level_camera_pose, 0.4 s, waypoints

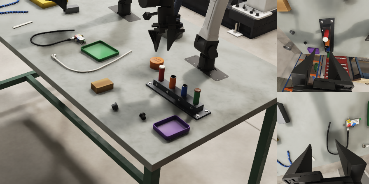R -298 823 1890, 3 100 -2, 53 -3 -85, 75. L 121 779 1446, 9 91 -41, 94 6 34, 44. Camera 941, 3 56 83, 100 -5 0
R425706722503600498553497415075 L530695612509591459594506534044

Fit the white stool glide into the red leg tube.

L531693613508591459594506533044
